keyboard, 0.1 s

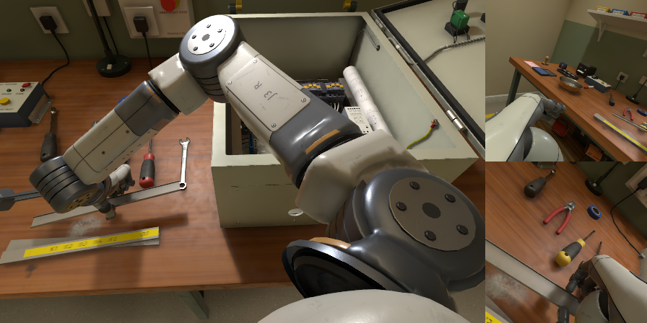R -271 496 276, 3 100 -7, -25 8 97, 11, tips 17 28 107, 18 64 108, 6 45 63, -10 42 56, -22 42 51. L -399 429 -150, 26 46 85, 91 18 -37, 96, tips 15 12 123, 21 -106 124, 4 -106 125, -13 -107 122, -28 -104 102. Camera 1280, 0 79 62, 100 0 0

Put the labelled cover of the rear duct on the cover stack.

R> a1 r6 s2 k3 e2 x11 L> d1 r4 w9 e1 j2
